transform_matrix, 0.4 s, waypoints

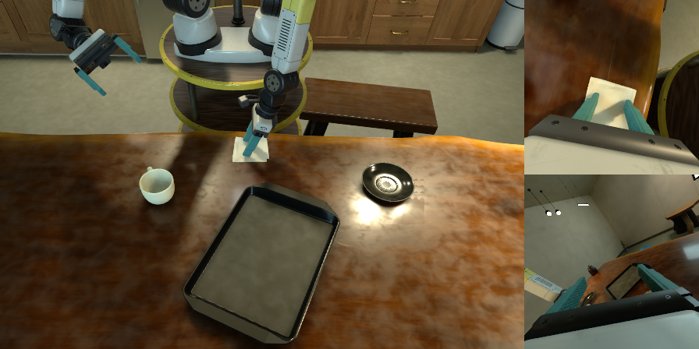R 536 -262 317, 71 70 -7, 63 -68 -38, 110. L 477 54 18, 1 -37 -93, -100 -3 0, 55. Camera 1364 93 874, -67 1 -75, -1 100 1
right matrix: 0.313 0.625 0.715 0.536 -0.228 -0.681 0.696 -0.262 0.922 -0.381 -0.071 0.317; gripper: 0.110
left matrix: 0.026 -1.000 0.011 0.477 -0.930 -0.029 -0.367 0.054 0.367 -0.001 -0.930 0.018; gripper: 0.055

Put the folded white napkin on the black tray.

right matrix: 0.313 0.625 0.715 0.536 -0.227 -0.681 0.696 -0.263 0.922 -0.380 -0.071 0.317
left matrix: 0.026 -1.000 0.012 0.477 -0.930 -0.028 -0.367 0.054 0.367 -0.002 -0.930 0.016; gripper: 0.049
